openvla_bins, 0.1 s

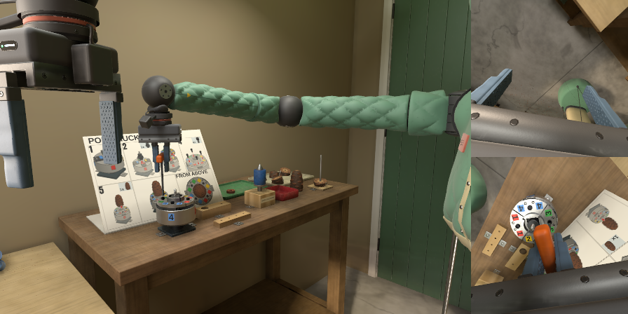R -207 30 895, 1 99 16, -100 2 -5, 15. L -168 5 331, 1 99 16, 30 -15 94, 110. Base. Camera 350, -1 -99 -16

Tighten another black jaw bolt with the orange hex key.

128 128 127 128 86 121 14 128 128 128 128 128 128 255 128 128 128
